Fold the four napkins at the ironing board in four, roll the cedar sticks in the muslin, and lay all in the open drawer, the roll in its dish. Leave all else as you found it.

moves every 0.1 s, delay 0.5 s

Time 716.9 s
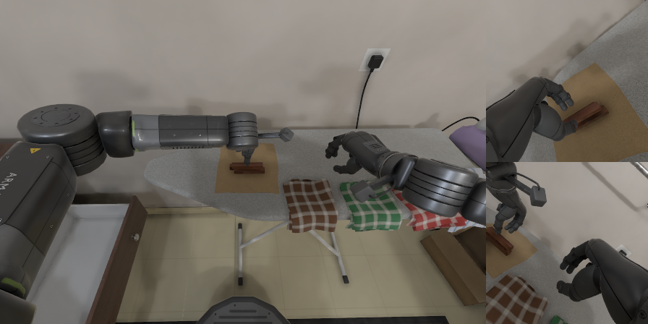C549 R558599340488591540475459588019t515530624i523563626m506563625r490540566l479539560e636561258 L504622364501600500501500400022t515472624i524435625m507435625r490460566l479461559e428561317 E500549

R479516505491497497500 L484499488500509500500t500502501i500499501m500499501r500500501l500500501
R479516504491497497500 L486500489500509500500m500498501
R479517504492498497500 L489501488499508500500r500500502l500500502
R477517504494499497500 L491502488499507500500i500499500r500500501l500500501
R476516503495499498500 L493503488500505500500
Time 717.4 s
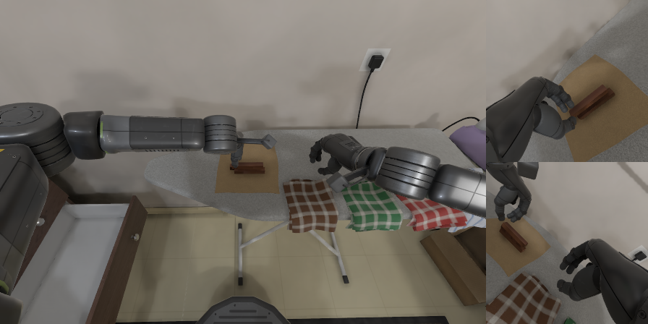C549 R549606343491596527470472591017t515531624i523563625m506563625r490540566l479539560e631566270 L495621359500600500489500401015t515467623i524438625m506438625r490459565l479461559e416559313 E500549

R474516503495499498500e480506524 L494505488500504500500
R474516503496498498500 L495507487500504500500
R474516503496498498500 L496509488500504499500
R478517502496499498500 L496511490500504500500
R482518501496499499500 L497512492500504500500
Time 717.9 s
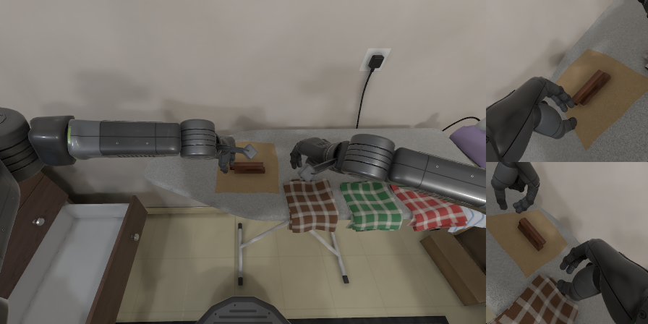C549 R539614345495599512465487593017t515531624i523563625m506563625r490540566l479539560e623571284 L489620353500600500474500403017t515469624i524437626m506437625r490460566l478461559e407558309 E500549

R489519501496499499500 L498513494500504500500
R495519500 L499514497
R498517499499500499500 L500515498500502500500
R500514499 L500514499
R500509499 L500510499500500500500e501500501
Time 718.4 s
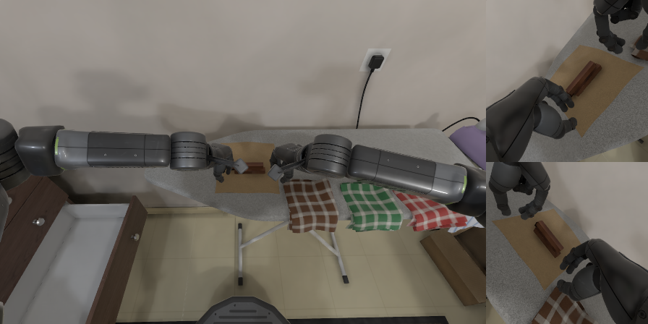C549 R527622346499600504462496593017t515531624i523563625m506563625r490540566l479539560e612576294 L487624348500600500468500405017t515469624i524437626m506437625r490460566l479461560e403560306 E500549

hold
hold
hold
hold
hold
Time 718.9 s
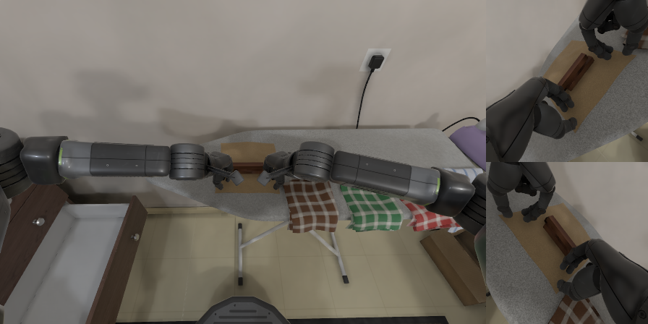C549 R524631346500600500462500592017t515531624i523563625m506563625r490540566l479539560e608580296 L486631346500600500463500407017t515469624i524437626m506437625r490460566l479461560e402564305 E500549

hold
R500501500
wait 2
R500501499
R500502499 L500502499
R500503499 L500504499
R501505499 L500506500
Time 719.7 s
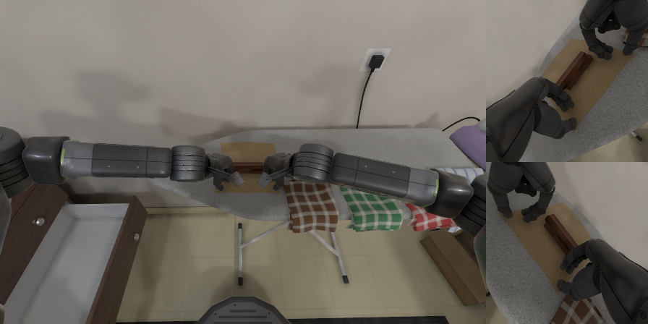C549 R524631346500600500462500592017t515531624i523563625m506563625r490540566l479539560e608580296 L487632346500600500464500407017t515469624i524437626m506437625r490460566l479461560e403563306 E500549

R500507498500500501500 L500507500
R500507498 L500506499
R500505498 L500505499
hold
R500501499
L500500499501501500500
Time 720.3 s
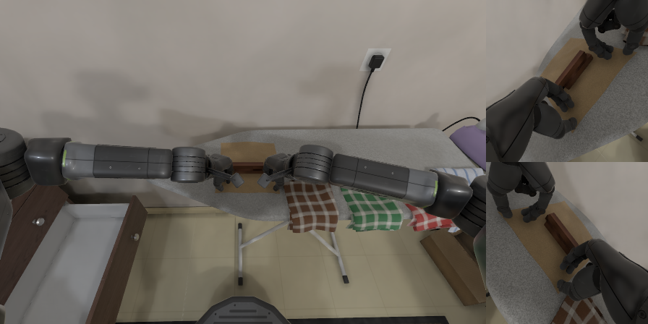C549 R524633347500600500462500592017t515531624i523563625m506563625r490540566l479539560e608581296 L487633347500600500464500407017t515469624i524437626m506437625r490460566l479461560e403564306 E500549

hold
hold
R500501499 L500501499
R500502499 L500502499
R500503499 L500503499
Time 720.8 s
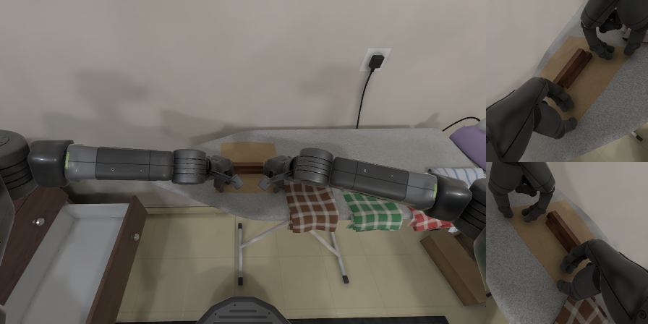C549 R524634346499600500462500592017t515531624i523563625m506563625r490540566l479539560e608582295 L487634347500600500464500407017t515469624i524437626m506437625r490460566l479461560e403565305 E500549

R500504499 L500504499
L500504499
R499504499
Lt500501500
hold
Rt501499500
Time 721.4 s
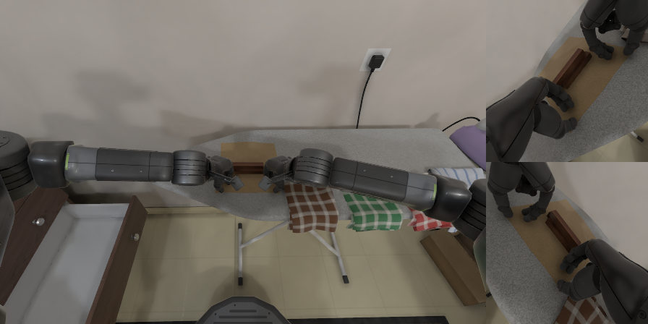C549 R524635346499600500462500592017t515531624i523563625m506563625r490540566l479539560e608582295 L487635347500600501463501407017t515469624i524437625m506437625r490460566l479461560e403565305 E500549

L500503499
Li501499500
R500503499
hold
Ri501500500
Rt502500500
Rt501502500i500498500m500497500 Lt500498500i500502500m500503500
Rt501504500i500495500m500495500 Lt500496500i500505500m500505500
R500504499
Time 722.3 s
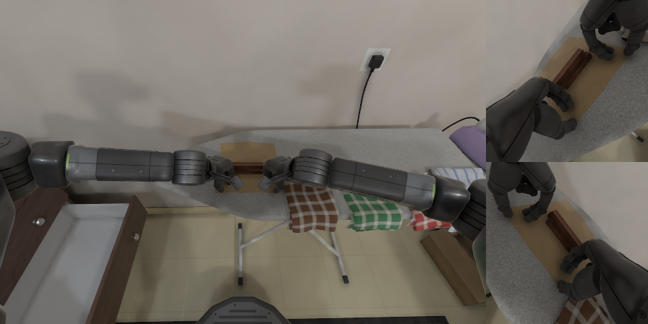C549 R524635347499600500462500592018t514530624i524563625m506563625r490540566l479539560e608582295 L487635347500600501463501407018t515469624i524437625m506437625r490460566l479461560e403565306 E500549

Rt500505500i500495500m500495500 Lt500495500i499505500m500505500
Rt501505500i500495500m500495500 Lt500494500i499505500m500505500
R500503500t501506500i500495500m500495500 Li500505500m500505500
Rt501507500i500494500m500495500 Lt501493500i500505500m500505500
Rt501507500i500494500m500495500 Lt501492499i500506500m500505500
Rt501508499i499494499m500495500 Lt501492499i500506500m500505500
Rt501510499i499494499m500494500 L499503501t501491499i500506499m500505500
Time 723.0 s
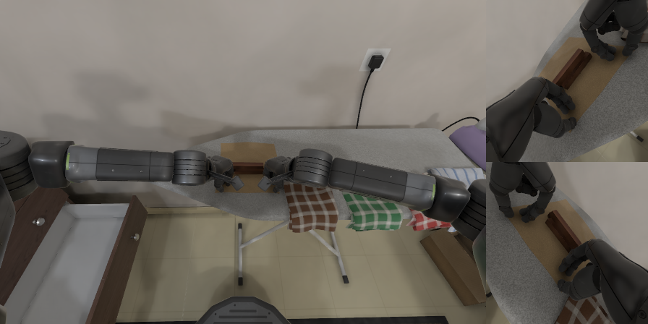C549 R524635347499600500462500592011t514532625i524558625m506558625r490540566l479539560e608582296 L487635347500600500463501407010t514468625i524442625m506443625r490460566l479461560e403565306 E500549

Rt501510499
Lt500493499
Rt501507498m500497499
R500503500t501514495i499496498m499494497r500500498l500500499 L499504500t501489496i498505498m499505497r500500499l500500499
Rt502522492i497493497m499491495r500500497l501500497 Lt502483494i497507497m499508496r500500497l501500497
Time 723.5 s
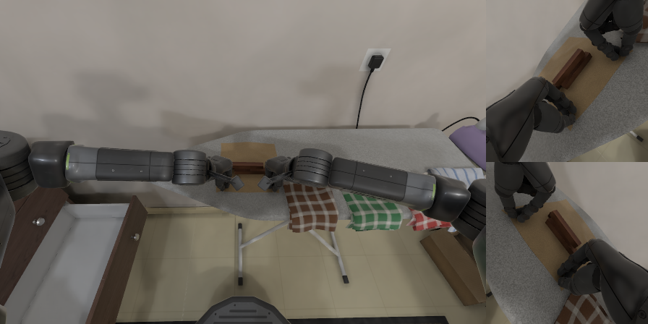C549 R524635347499600500462500592000t515537625i524549625m506550626r490540566l479539560e608582296 L487635347500600500463500407000t515462625i524450625m507450626r490460566l479461560e403565306 E500549

Rt502524491i497492496m499491494 Lt502479491i497509496m499510494
Rr500500497 Lm499509495r500500497
R500504499t502523492r500500497l501500498 Lt502480492i497507497r500500497l501500498
Rl500500498 Ll500500498
R500503499r500500497l500500498 L500503499r500500497l500500498
Rl500500498 Lr499500497l500500498
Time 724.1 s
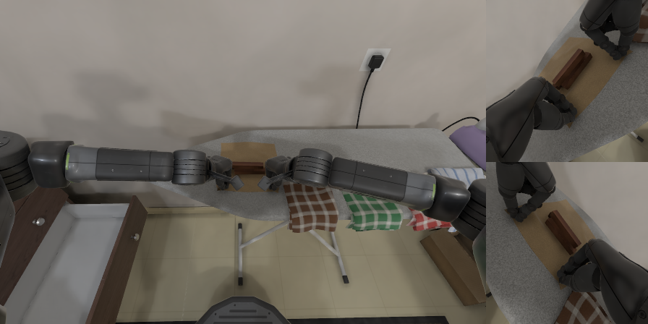C549 R524635347499600500462500592000t514541625i523546624m506547626r490540565l479539558e608582295 L487635347500600501463501407000t515459625i524454624m506452626r490460565l479461559e403565306 E500549

Rr500501497l500501498 Ll500499498
Rl500501498 Lr500499497l500499498
Rr500501498l500501498 Lr500499498l500499498
Rr500501498 Ll500499498
Rl500501499 Lr500499499
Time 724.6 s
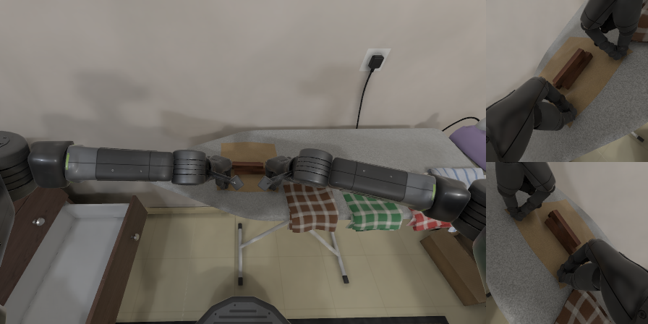C549 R524635347499600500462500592000t516542626i524547625m508547625r490540561l479539555e608582295 L487635347500600501463501407000t515458625i523454624m508454625r491460561l479461555e403565306 E500549

Rr499501499l500501499 Ll500499499
Rr499501499 L500504499r500499499
Lr499499499
Rr500501499 Lr499498499
L500503499
Lr500499500
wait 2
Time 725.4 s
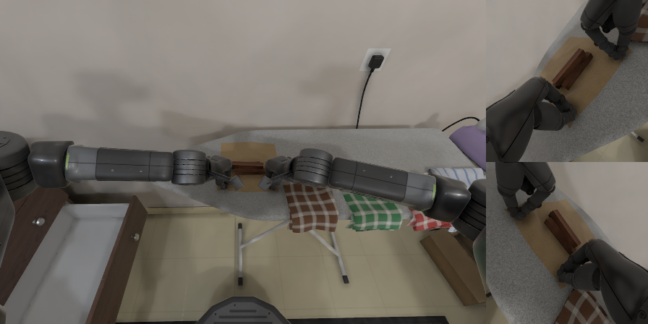C549 R524635347499600500462500592000t516542626i524547625m508547625r490542556l478542551e608582295 L487635347500600501463501407000t515458625i523454624m507454625r490458556l478458551e403565306 E500549

hold
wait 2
R499502500 L500502499
R499500500 L500500499499499501500
R499498500 L500499500
R500496500 L500497501
